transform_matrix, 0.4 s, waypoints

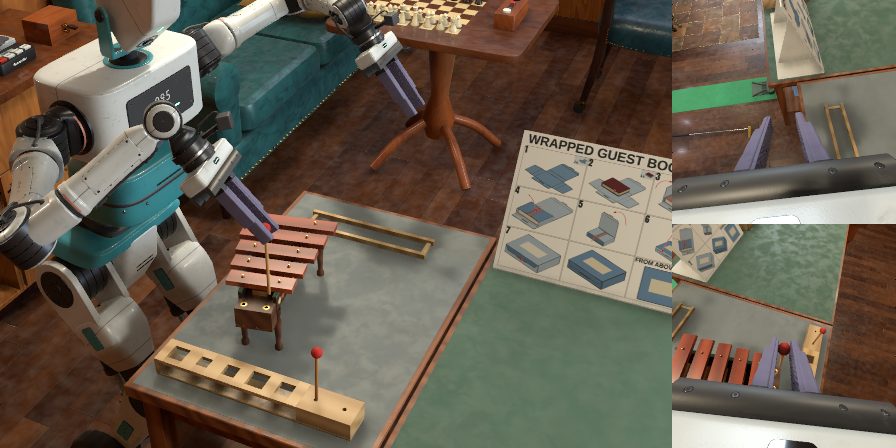R 555 -228 298, 63 18 -76, 26 -96 -1, 18. L 534 391 253, 61 5 -79, 9 -100 1, 39. Base. Camera 1315 -1277 1196, -42 71 -57, 86 50 -1
right matrix: 0.733 0.264 0.627 0.555 0.194 -0.964 0.179 -0.228 0.652 -0.010 -0.758 0.298; gripper: 0.018
left matrix: 0.785 0.088 0.613 0.534 0.072 -0.996 0.050 0.391 0.615 0.005 -0.788 0.253; gripper: 0.039
base: 0.000 0.000 0.000

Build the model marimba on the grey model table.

right matrix: 0.737 0.274 0.617 0.542 0.200 -0.962 0.187 -0.222 0.645 -0.014 -0.764 0.264; gripper: 0.011
left matrix: 0.785 0.098 0.612 0.534 0.077 -0.995 0.060 0.391 0.615 0.000 -0.789 0.252
